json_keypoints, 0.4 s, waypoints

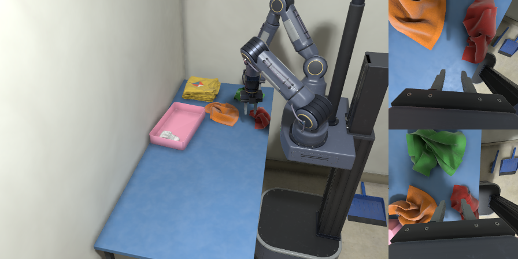R 352 -336 123, -1 0 -100, -100 -3 1, 38. L 346 -128 124, -1 0 -100, -96 -28 1, 38. Base. Camera 184 1401 1159, 24 -76 -60, -96 -28 -3
{"right": {"points": [353.3, -335.9, 243.4, 381.0, -335.1, 123.2, 323.5, -336.6, 123.7]}, "left": {"points": [347.1, -128.6, 243.5, 318.0, -136.7, 123.8, 373.8, -120.2, 123.2]}, "base": [0.0, 0.0, 0.000]}

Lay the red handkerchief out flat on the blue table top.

{"right": {"points": [351.7, -339.4, 210.1, 376.6, -341.7, 89.2, 319.3, -335.6, 91.1]}, "left": {"points": [323.5, -151.9, 209.3, 291.1, -154.2, 90.1, 349.0, -149.2, 88.5]}}
